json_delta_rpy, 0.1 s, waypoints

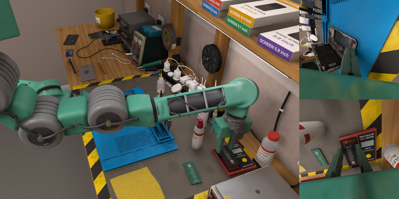R 548 -538 36, -3 1 -100, 93 -36 -4, 35. L 326 -130 13, 68 -30 -67, -62 27 -74, 0. Base. Camera -8 -825 713, 49 61 -63, 78 -62 1

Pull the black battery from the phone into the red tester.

{"right": {"position": {"x": -1.1, "y": -0.5, "z": -9.0}, "rotation": {"roll": 0.2, "pitch": 0.7, "yaw": 0.0}, "grip": 0.25}, "left": {"position": {"x": 0.0, "y": 0.5, "z": -10.4}, "rotation": {"roll": 0.4, "pitch": 0.7, "yaw": 0.0}}, "base": {"forward": -0.2, "left": 0.5, "turn_left": 0.0}}
